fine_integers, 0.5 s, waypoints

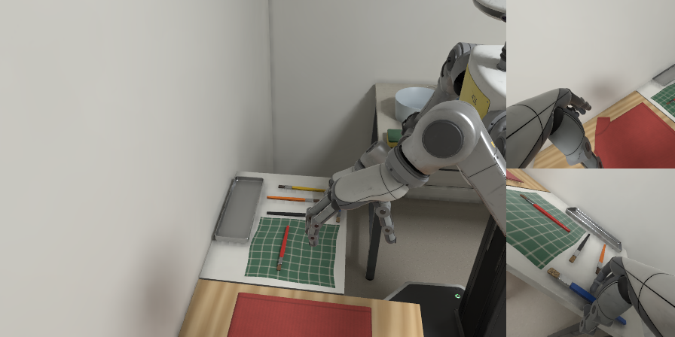R 423 -123 783, 1 -1 -100, 100 -8 1, 13, tips 16 30 122, 18 71 123, 7 47 80, -11 44 71. L 444 540 1287, 0 0 -100, -100 0 0, 104, tips 9 10 133, 25 -112 135, 7 -113 135, -11 -113 131. Base. Camera 505 1108 1828, 14 -80 -59, -99 -13 -5
42296,-12328,78299,23049,21201,25,1307,1628,2969,12185,1781,7121,12283,687,4671,8026,-1070,4375,7122,44379,53985,128716,22198,-22195,-5,10370,877,990,13309,2490,-11246,13485,651,-11255,13531,-1137,-11322,13130,0,0,0

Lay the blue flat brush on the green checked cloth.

42239,-12326,78142,23064,21222,-10,417,1756,3668,12230,1892,6536,12331,679,4690,7954,-1070,4372,7103,44391,53997,128707,22206,-22205,-2,10370,877,988,13310,2490,-11247,13484,651,-11254,13532,-1137,-11322,13130,-3,8,2
